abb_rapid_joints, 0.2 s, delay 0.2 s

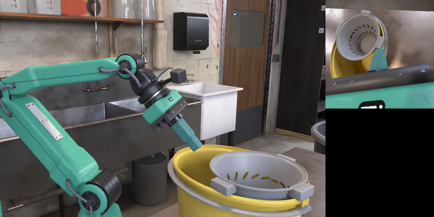R joints -33 -51 133 56 -171, 195 127 368, 56 36 -75, 44 -89 -11, 0. Camera 624 -337 591, -74 64 -22, 66 76 0
MoveAbsJ [-33.1,-50.9,133.1,56.0,-170.9], vmax, fine, tool0;
g_MoveTo 0.0;

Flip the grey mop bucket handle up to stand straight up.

MoveAbsJ [-24.5,-43.6,137.8,61.0,-170.8], vmax, fine, tool0;
g_MoveTo 0.4;
